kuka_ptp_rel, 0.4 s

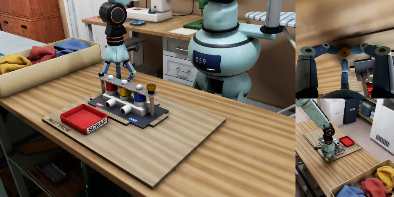R joints 13 38 101 3 33 -65, 477 -116 26, 1 0 -100, 65 76 0, 35, tips 0 -25 133, 22 13 133, -22 13 133. Torso joints 270. Base. Camera 1068 603 436, -64 -62 -46, -68 73 -4

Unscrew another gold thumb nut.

PTP_REL {A1 -5.11, A2 -4.66, A3 -2.46, A4 -1.80, A5 7.38, A6 29.33}
GRIP(35.3)
